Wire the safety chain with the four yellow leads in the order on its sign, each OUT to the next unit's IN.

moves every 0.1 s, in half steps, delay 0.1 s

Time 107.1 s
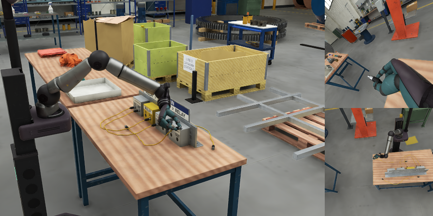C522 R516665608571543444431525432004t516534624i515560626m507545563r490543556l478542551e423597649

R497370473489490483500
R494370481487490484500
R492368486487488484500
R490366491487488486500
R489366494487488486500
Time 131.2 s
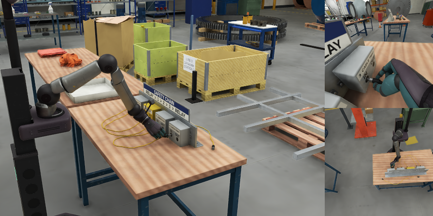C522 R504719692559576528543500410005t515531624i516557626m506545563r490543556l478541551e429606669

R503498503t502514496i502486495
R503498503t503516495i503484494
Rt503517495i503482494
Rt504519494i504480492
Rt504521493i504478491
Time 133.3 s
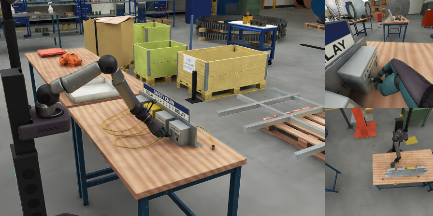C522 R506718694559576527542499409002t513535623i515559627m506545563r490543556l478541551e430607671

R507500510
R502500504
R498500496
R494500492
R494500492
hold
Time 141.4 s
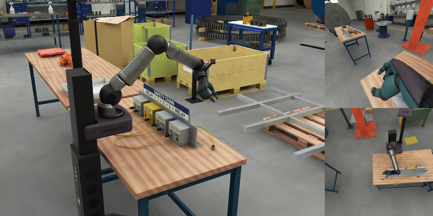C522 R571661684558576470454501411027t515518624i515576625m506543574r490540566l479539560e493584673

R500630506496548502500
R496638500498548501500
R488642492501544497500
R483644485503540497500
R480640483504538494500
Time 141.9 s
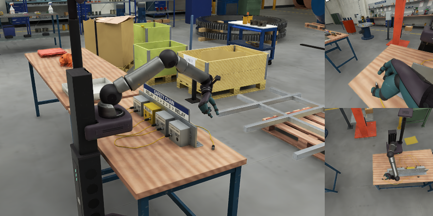C522 R571686685546576453429499429027t515518624i515576625m506543574r490540566l479539560e507605681

R480632483505536496500
R483614485503532497500
R487592490502526499500
R493566494502520499500
R497546497502514499500
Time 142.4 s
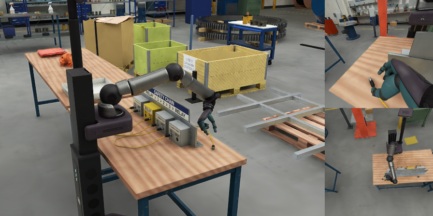C522 R567710682536576445415502447027t515518624i515576625m506543574r490540566l478539560e514623682

R497530499
R498518501
R498512501500502500500
R500508500500502500500
R499504498
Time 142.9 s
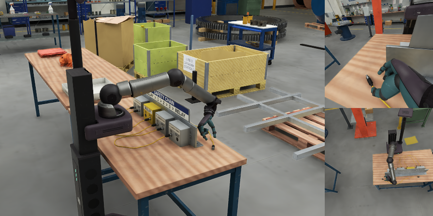C522 R567716682532576444412503453027t515518624i515576625m506543574r490540566l479539560e515629683

hold
hold
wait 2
R503506488500504500500
R507516475500506500500
R514530461500510500500
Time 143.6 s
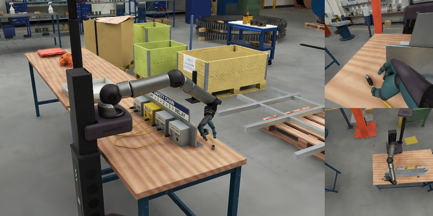C522 R567717681532576443411502454027t515518624i515576625m506543574r490540566l479539560e516630683

R515538454500512500500
R515542459
R510540467
R505530481
hold
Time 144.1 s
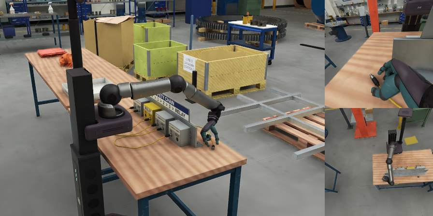C522 R570724674528576441409502459027t515518624i515576625m506543574r490540566l479539560e517638681

hold
hold
hold
Rt500505500i500496500
hold
Rt500505500
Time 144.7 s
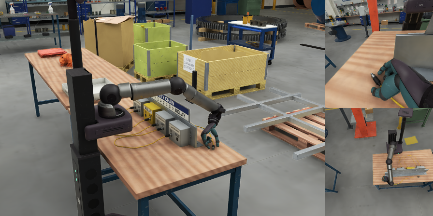C522 R570726673528576441409502459026t515519624i515575625m506543574r490540566l479539560e517640681

Rt500504500i500496500
Rt500504500
Rt500504500i500496500
Rt500504500i500496500
Rt499504500i499496500
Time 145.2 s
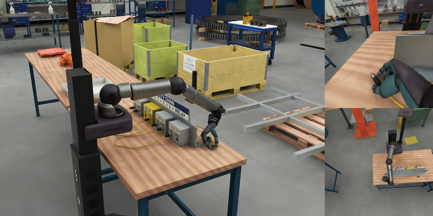C522 R570726673528576441409502459017t515526624i516571625m506543574r490540566l479539560e517640681

Rt499504500i499496500
Rt500504500i500495500
Rt500504500i500494500
Rt500504500i500494500
Rt500505500i500494500
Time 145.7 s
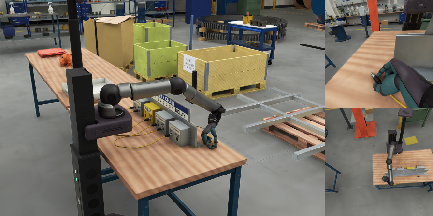C522 R570726673528576441409502459009t515531625i516567626m506543574r490540566l479539560e517640681

Rt500504499i500494499
Rt501512496i501486495m500500498r500500498l500501498
Rt502519492i503478491m500500497r500500497l501500497
Rt503521491i504478491m500500497l501501497
Rt503522491m500500497r500500497l501501497
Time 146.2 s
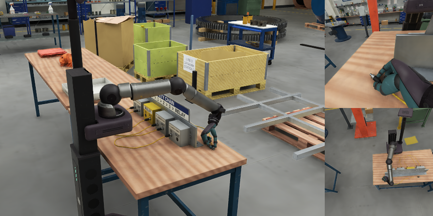C522 R570726673528576441409502459004t515534624i515562625m506544573r490540564l479539558e517640681

Rm500500497r500500497
Rt502517494i501483494m500500497r500500497l500500498
Rt502510497i499489496m500500497r500500497l500500498
Rt502508498i499491497m500500497l500500498
Rm500500497r500501497l500501498
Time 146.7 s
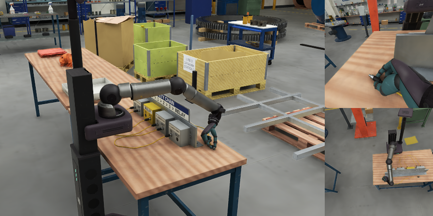C522 R570726673528576441409502459003t515535623i517563625m506544568r490540560l479540554e517639680

Rt502509497i501489497m500500497l500501498
R501490497t502513496i501486496
R504474494t502515495i502484495m500501498r499501499l500501499
R510448487t503518494i503482494l500501499
R517416480t503511497i502489497m500501499r500501499
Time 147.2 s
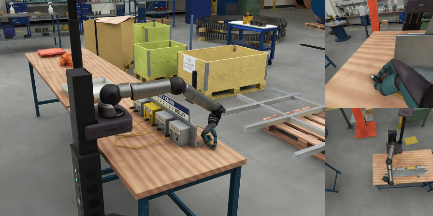C522 R570725673528576441409502459003t515535624i515563625m506544564r490541557l478541552e517639680

R524390475t502508498i501491497r500501499
R527372471499500498500
R524366470498494494500
R522362469493486490500
R517362469490478487500
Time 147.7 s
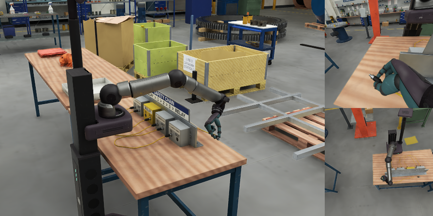C522 R575706669529576441409503459004t515535624i515563625m506545563r490543556l478542551e516627676

R515360468488472481500
R513362469487468479500
R513362469485468476500
R513362469487470475500e438390487
R513362469486472473500
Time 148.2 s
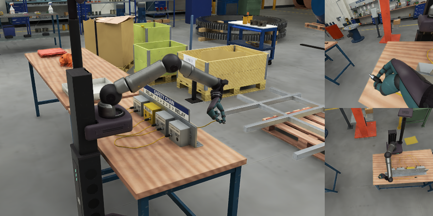C522 R579680663547567443418509443004t515535624i515563625m506545563r490543556l478542551e509604672

R514362466488472472500
R512362467488474472500
R512362467488474472500
R512362467488476472500
R509362466488478472500
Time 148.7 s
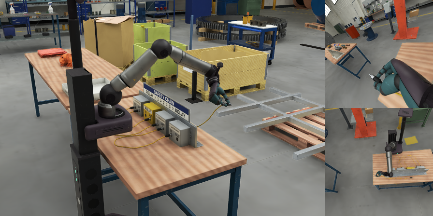C522 R583654658568553449432518428004t515535624i515563625m506545563r490543556l478542551e496586669

R508362466490478472500
R505362465490478472500
R503364466490478472500
R500362465488480472500
R499364466488482472500
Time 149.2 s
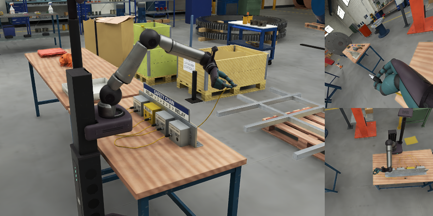C522 R585627652583535457448523418004t514535624i515563625m506545563r490543556l478542551e482573665

R496362465488482472500
R496362465488482472500
R492362466487482475500
R490366465487484475500
R489372468487486475500
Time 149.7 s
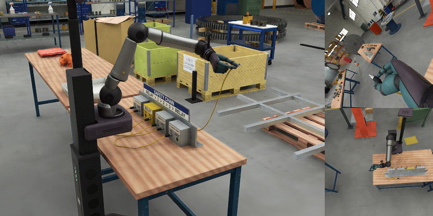C522 R586601646592517466462525411004t514535624i515563625m506545563r490543556l478542551e468566662

R489380468488486477500
R488388471487488479500t504511497i502489497
R488394472488488481500t504514496i502487496
R488398472488490481500t503509497i501491497
R488400472488490481500
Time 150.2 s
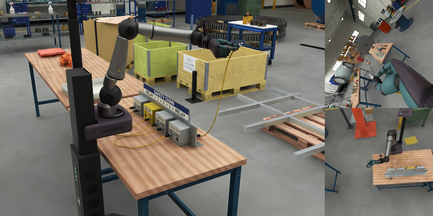C522 R584578640596501473474522406004t515535624i515563625m506545563r490543556l478542551e458562661

R489406474489492483500
R489420479490494487500
R490438482492496491500
hold
R496482495498498496500
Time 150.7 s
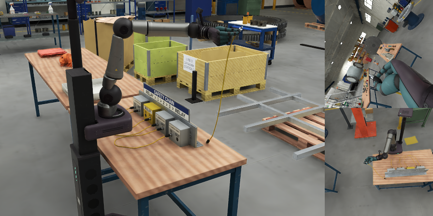C522 R583561636597490479481517403004t515535624i515563625m506545563r490543556l478542551e452560660

hold
hold
hold
hold
hold
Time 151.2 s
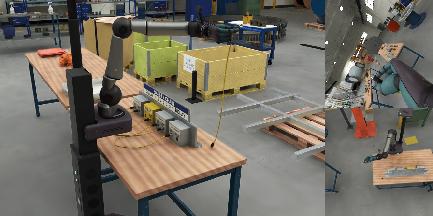C522 R583558636597488480482517403004t515535624i515563625m506545563r490543556l478542551e451560660

R495498498
hold
hold
hold
hold
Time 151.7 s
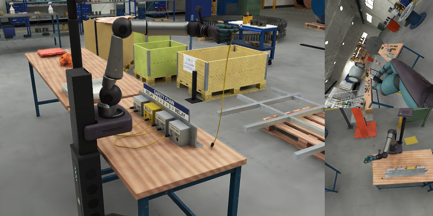C522 R582558636597488480482517403004t515535624i515563625m506545563r490543556l478542551e451560660

hold
B499500500
B493500500
B483501500
R492498497 B469502500
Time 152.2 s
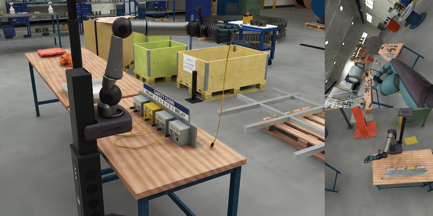C522 R582559636597488480482517403004t515535624i515563625m506545563r490543556l478542551e450560660

B457502500
Rt501508498 B446502500
B440503500
B435503500
B433503500
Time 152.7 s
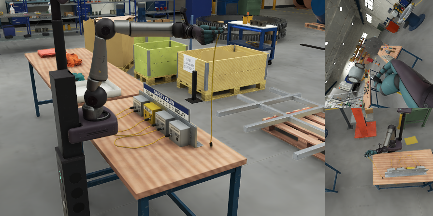C522 R561558626597488480482517403004t515535624i515563625m506545563r490543556l478542551e429560651

B433503500
B437503500
B442503500
B451503500
B461502499
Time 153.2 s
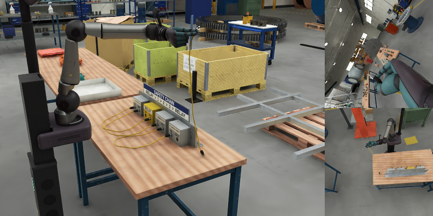C522 R530558612597488480482517403004t514535624i515563625m506545563r490543556l478542551e400560637

B473501500
B486500500
hold
hold
hold
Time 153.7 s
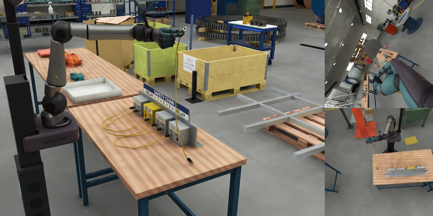C522 R519558606597488480482517403004t514535624i515563625m506545563r490543556l478542551e388560631

hold
hold
hold
hold
hold
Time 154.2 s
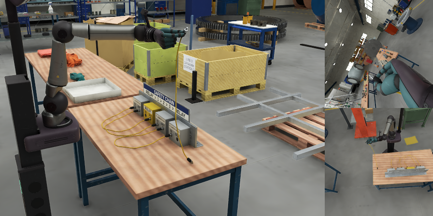C522 R520558607597488480482517403004t514535624i515563625m506545563r490543556l478542551e389560632

hold
R488502512500498500500
R478506529499494503500t503509497i501491498
R460510558499488503500
R444516584498484505500
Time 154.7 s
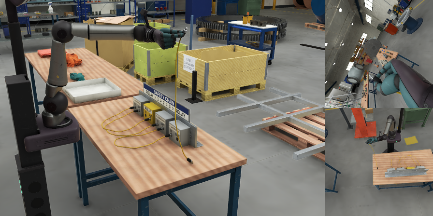C522 R519559608597488480483517403004t514535624i515563625m506545563r490543556l478542551e387560632

R431522603498478505500
R425528614498476505500
R424536619499472507500t502509498i502488497
R425542621499472507500
R427550620499470509500t502512497i502486496
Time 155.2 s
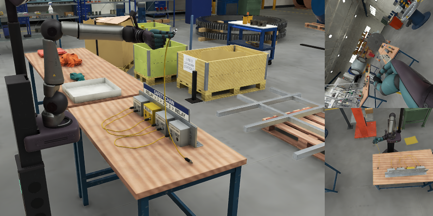C522 R507563628599491494495515401003t515536624i515563626m506545563r490543556l478542551e374558633

R431556618499468509500t502510497i501489497
R434562615498468512500t502512496i502487496
R437570613499468513500t502510497i502489497
R442578609497468514500t502512496i502487495
R446584608498470516500t502509497i501489496
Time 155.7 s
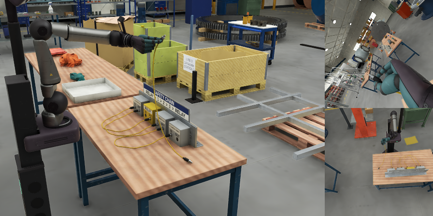C522 R494574651599497514514514402003t515536624i516563626m506545563r490543556l478542551e363558633

R449590604496470517500t503512496i502487495
R450592604497470519500t503508497i502490497
R453596600495472519500
R453598600495472519500
R455600599493472520500i501491497
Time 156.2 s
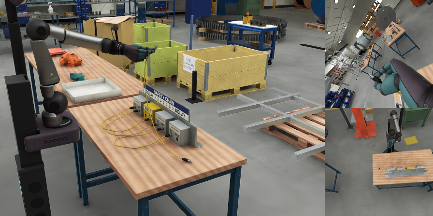C522 R484591672594508533531515406004t515535624i516562625m506545563r490543556l478542551e361558632

R455600599493472520500
R457602599492474521500
R456602597490476522500
R457604594489478520500
R457606594487478521500
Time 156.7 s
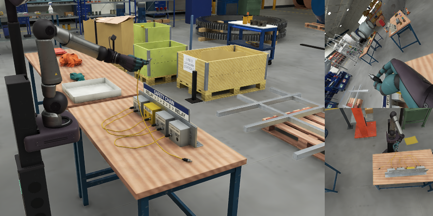C522 R476611692585522547545516412004t515535624i516563625m506545563r490543556l478542551e368558633

R458608591486478519500
R458610591486480519500e600514542
R458612590486480519500
R459612589485482517500
R459614587485484517500
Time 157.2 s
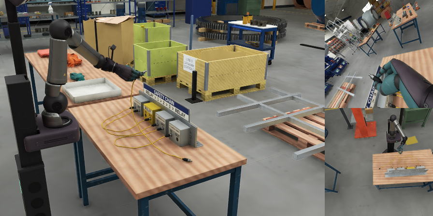C522 R468632711575537556555514417004t515535624i516563625m506545563r490543556l478542551e386560640

R459614587485484515500
R459614587484486513500
R458616585486486513500
R458616585487486510500
R458616585487488510500
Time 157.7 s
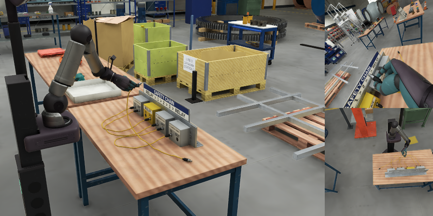C522 R460655728565549558561512422004t515535624i516563625m506545563r490543556l478542551e405568655

R461620582486488508500
R464624578484490509500
R468630572483494511500
R473632570483496511500
R478634566481496512500
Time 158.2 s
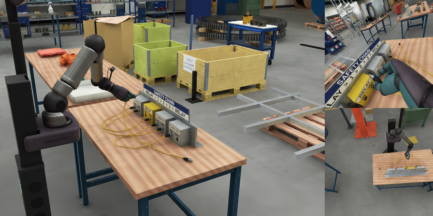C522 R453678744557559557566508425004t515535624i516563625m506545563r490543556l478542551e415584676

R482634566481496512500
R492632564480496515500t502510497i501490497
R504624561480498515500t502512496i501487496
R521606554480498515500t503514495i502485495
R534586544481498512500t504517494i503483494
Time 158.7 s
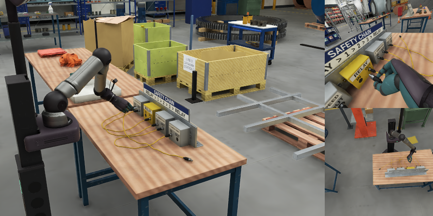C522 R450704757551570550567505426003t515535623i515562625m506545563r490543556l478542551e419604693

R536562533484498509500t503518493i503481493
R534540523490498507500t504520492i504479492
R523524514493498505500t503513496i502485495
R517512508t503507498i501491497r500501499
R510508502
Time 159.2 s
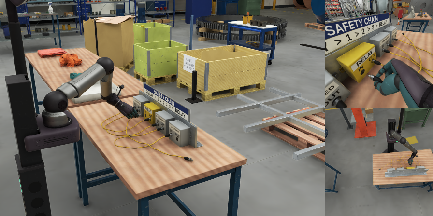C522 R456717764545578543567501426002t515537623i516562625m506545563r490543556l478542551e421617698

R507504501498500501500
hold
hold
hold
hold
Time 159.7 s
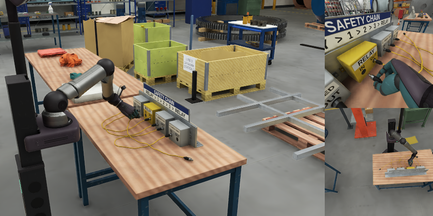C522 R457718764545579542568501426003t515536623i515563625m507545563r490543555l478542551e422619698

hold
hold
R503496497
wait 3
R501498497
hold
hold
R508498503
R517498508
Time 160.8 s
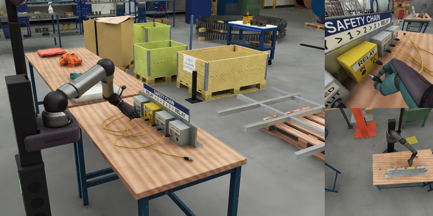C522 R458718764545579542568501426003t516536623i515563625m507545563r490543555l478542551e422619698

R523498512
R525500513t501508498
R523498512
R519498509
R513498505
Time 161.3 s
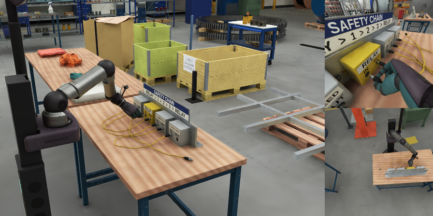C522 R462718767545579542567501426003t515535624i515562625m507545563r490543555l478542551e422621699

R510498502
hold
R504496500
R504498500t503510497i501490497
Rt504512496i502488496
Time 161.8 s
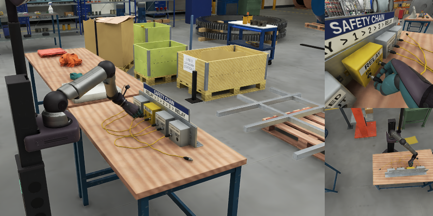C522 R463718768545579542568501426003t514535624i515562625m507545563r490543555l478542551e423621699

Rt504514495i502485495
Rt505516494i503483494
Rt505518493i503481493
Rt505520492i504479492
hold
